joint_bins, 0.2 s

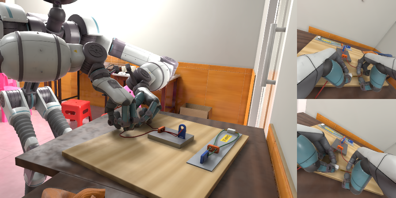R joints 118 46 -88 122 40 -82 81, 737 -95 800, 10 -2 -100, 99 -3 10, 4, tips 24 41 133, 27 76 136, 9 54 92. L joints 100 50 -81 123 19 -43 128, 729 -24 810, 18 -82 -55, -98 -21 0, 1, tips 24 -43 153, 24 -72 154, 9 -56 78. Torso joints 270. Base. Camera 1256 -577 1078, -63 74 -24, 75 66 6

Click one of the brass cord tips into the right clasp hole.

128 128 128 126 132 133 122 8 128 128 128 128 128 128 128 128 128 128 128 128 128 128 128 128 0 128 128 128 128 128 128 128 128 128 128 128 128 128
